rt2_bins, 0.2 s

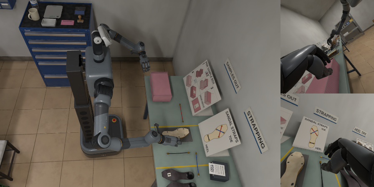R 538 -470 159, 49 12 -86, 81 -42 40, 29, tips 16 24 124, 26 70 125, 6 70 124, -13 40 67. L 427 206 165, 10 -54 -83, -13 82 -55, 18, tips 17 -29 123, 25 -63 124, 6 -64 124, -14 -64 121. Base. Camera 79 -969 1543, 16 55 -82, 98 -15 9

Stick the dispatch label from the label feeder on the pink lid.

0 120 90 126 110 118 129 177 128 128 128 128 128 128 128 128 128 128 128 128 128 128 128 128 128 128 207 128 128 128 128 128 128 128 128 128 128 128 128 128 128 128
